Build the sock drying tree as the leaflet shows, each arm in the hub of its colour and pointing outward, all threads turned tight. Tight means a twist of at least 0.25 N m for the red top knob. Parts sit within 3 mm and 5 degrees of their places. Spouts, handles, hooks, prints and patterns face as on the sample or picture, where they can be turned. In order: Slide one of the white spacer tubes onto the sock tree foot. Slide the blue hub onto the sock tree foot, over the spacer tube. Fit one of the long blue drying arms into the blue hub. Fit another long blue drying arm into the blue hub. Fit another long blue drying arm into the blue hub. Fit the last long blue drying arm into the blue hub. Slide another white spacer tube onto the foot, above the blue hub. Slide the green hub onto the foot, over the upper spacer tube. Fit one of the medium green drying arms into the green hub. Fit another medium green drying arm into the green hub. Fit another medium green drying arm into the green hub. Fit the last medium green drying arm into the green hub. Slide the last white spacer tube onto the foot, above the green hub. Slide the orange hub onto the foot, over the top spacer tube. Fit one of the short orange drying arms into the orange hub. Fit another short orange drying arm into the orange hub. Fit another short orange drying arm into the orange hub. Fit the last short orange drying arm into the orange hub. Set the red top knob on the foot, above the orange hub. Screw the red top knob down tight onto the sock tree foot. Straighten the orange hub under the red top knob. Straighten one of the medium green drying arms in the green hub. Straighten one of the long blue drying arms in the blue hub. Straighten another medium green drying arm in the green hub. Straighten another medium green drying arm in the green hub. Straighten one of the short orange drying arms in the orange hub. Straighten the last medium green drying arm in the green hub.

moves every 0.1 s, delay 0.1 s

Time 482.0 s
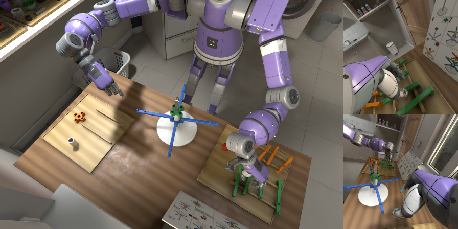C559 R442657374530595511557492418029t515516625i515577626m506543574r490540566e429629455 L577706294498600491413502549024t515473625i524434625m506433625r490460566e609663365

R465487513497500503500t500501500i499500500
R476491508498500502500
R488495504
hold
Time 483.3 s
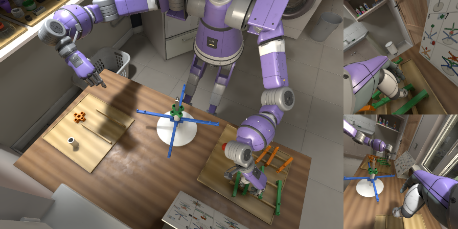C559 R429651378526596506557490419028t515516624i515577626m507543574r490540566e428626458 L576713288498600492413502549024t515473625i524434625m506433625r490460566e604663363

L499517497
L501512499
L500506500
hold
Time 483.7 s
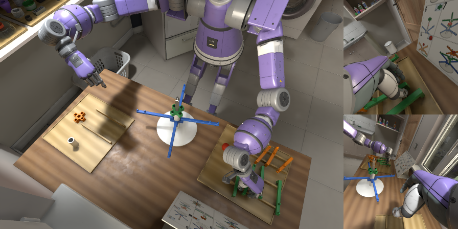C559 R429651378526596506557490419028t515516624i515577626m507543574r490540566e428626458 L576719287498600491413502549024t515473625i524434625m506433625r490460566e601664364

hold
Lt500497500i500501500m500501500
Lt500493500i500505500m500505500
hold
Lt500494500i500505500m500505500
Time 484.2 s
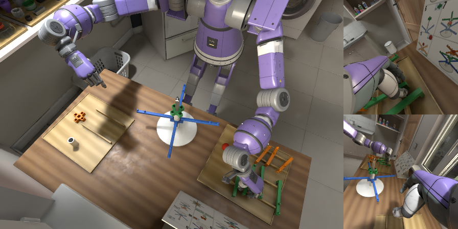C559 R429651378526596506557490419028t515516624i515577626m507543574r490540566e428626458 L576719287498600491413502549021t515470625i524435625m506435625r490460566e601664364

Lt500494500i500505500m500505500
Lt500494500i500505500m500505500
Lt500498499i499502500m500501500
L500501500t501490496i499504498m500504497r500499499
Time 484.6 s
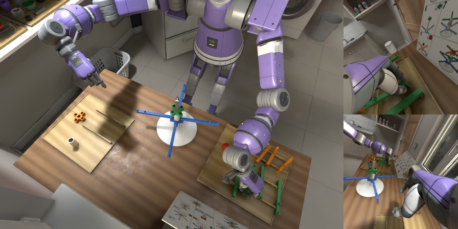C559 R429651378526596506557490419028t515516624i515577626m507543574r490540566e428626458 L576719287498600491413502549010t515465625i524440626m506440626r490460566e601664364

Lt502482493i498507497m500508496r500500497
Lt502477491i498510496m500510495
Lr500500497
Lr500500497
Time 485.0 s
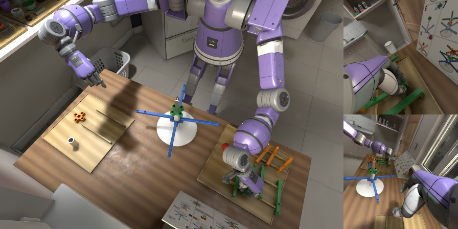C559 R429652378526596506557490419028t515516624i515577626m507543574r490540566e428626458 L576719287498600491413502549008t515463624i524441625m507441625r490460563e601664364

Lr500500497
Lr500500497
hold
Li498511496m498511495r500499497
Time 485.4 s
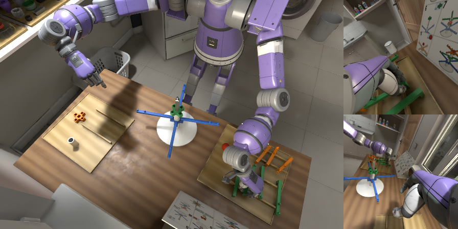C559 R429651378526596506557490419028t515516624i515577626m507543574r490540566e428626458 L576719287498600491413502549007t515463624i524441625m507441625r490460559e601664364

L500497500t503475489i498513495m498512494
L500492500
L498485503500501500500t503474489r500499499
L495478508500503500500
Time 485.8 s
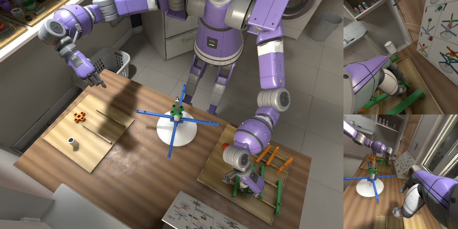C559 R429651378526596506557490419028t515516624i515577626m507543574r490540566e428626458 L576717287498600491413502549007t515463624i524441625m505441625r490459557e601664364

L488474517500507500500r499499499
L482473527500510499500e517499503
L474474539501513499500e515501504
L469476546501514500500e511503505
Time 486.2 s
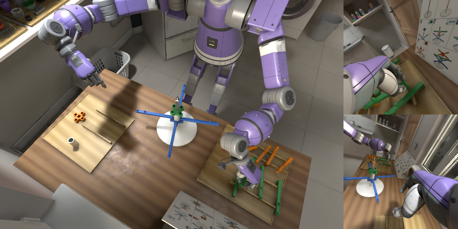C559 R429651378526596506557490419028t515516624i515577626m507543574r490540566e428626458 L568705297497600491420503560007t515463624i524441625m505441625r489458556e608664365

L469479545501513500500
L475483537501509500500
L477485532501507500500e496498498
L476486531501507500500e501474483
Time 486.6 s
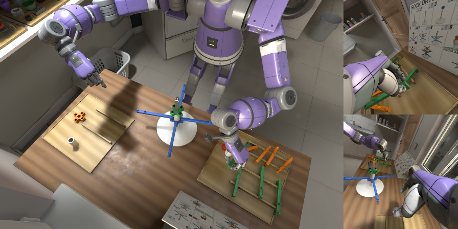C559 R429651378526596506557490419028t515516624i515577626m507543574r490540566e428626458 L558698312496600492429503571007t515463624i524441625m505441625r489458556e609665366

L476484532500506500500e502451470
L478484534501504500500e496444469
L475483538502503500500e484445473
L470479545e469442476
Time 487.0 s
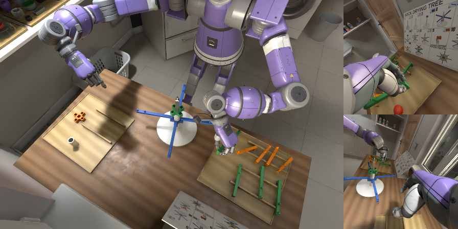C559 R429652378526596506557490419028t515516624i515577626m507543574r490540566e428626458 L548692325495600492435503576007t515463624i524441625m505441625r489458556e609651357

L467477549501502500500e458442481
L466475550e450446488
L466476551501501499500e445452496
L464475552e441454503
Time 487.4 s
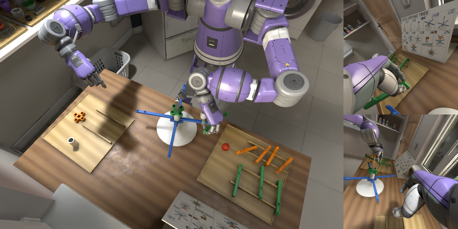C559 R429652378526596506557490419028t515516624i515577626m507543574r490540566e428626458 L534683344495600492437503578007t515463624i524441625m505441625r489458556e594628349

L464476551501502499500e439454511
L465480548501505500500e444455517
L468484541501506500500e453459520
L473491530501506500500e463469520
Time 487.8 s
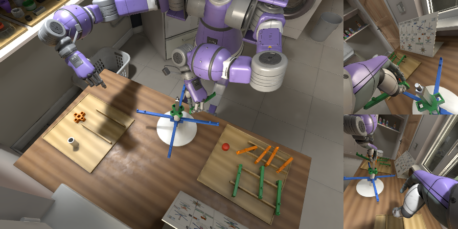C559 R429652378526596506557490419028t515516624i515577626m507543574r490540566e428626458 L519674364496600492441504581007t515463624i524441625m505441625r489458556e570610352

L480499517501505500500e475483515
L487504506e486495508
L493504500e495501502
Le499501500
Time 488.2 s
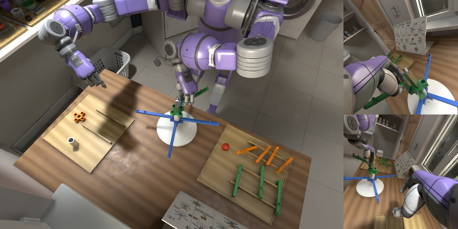C559 R429652378526596506557490419028t515516624i515577626m507543574r490540566e428626458 L512674370495600493446503584007t515463624i524441625m505441625r489458556e559602357

hold
L500500500500501500500
hold
hold
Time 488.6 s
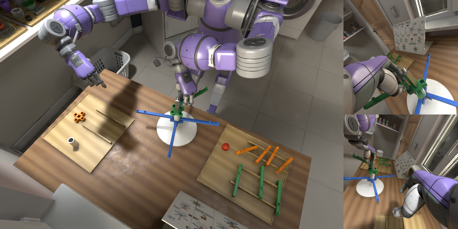C559 R429651378526596506557490419028t515516624i515577626m507543574r490540566e428627458 L511674370495600494446503584007t515463624i524441625m505441625r489458556e558602357

L500501500
L500502501500499500500
L501504501
L501506501500499499500
L500509500t502475489r500499500
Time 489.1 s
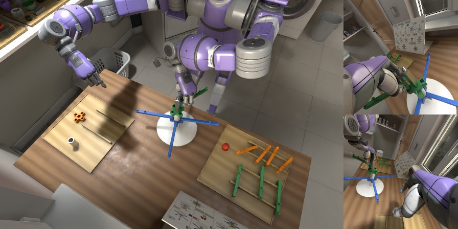C559 R429651378526596506557490419028t515516624i515577626m507543574r490540566e428626458 L512675370495600494446503584007t515463624i524441625m505441625r489458556e558603357

L500510500500499500500
L500510500
L500512500
L499515500501500499500
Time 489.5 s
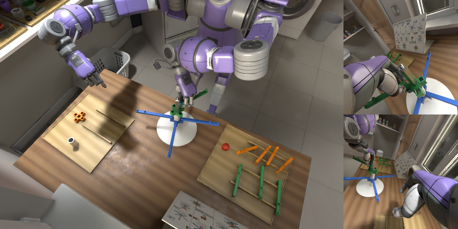C559 R429651379526596506557490419028t515516624i515577626m507543574r490540566e428626458 L512678370495600493445503583007t514463624i524441625m505441625r489457556e557605357

R499501499 L499516500501500498500
L498517500t505474489
L498518499502500498500
L498516499
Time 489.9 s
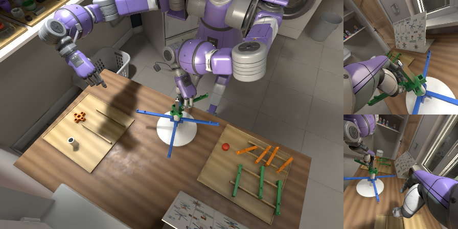C559 R429652379526596506557490419028t515516624i515577626m507543574r490540566e428627458 L512681370497600493444504583006t513463624i524442624m505440625r489457556e556607358

L499514500
hold
hold
L499508500501499499500
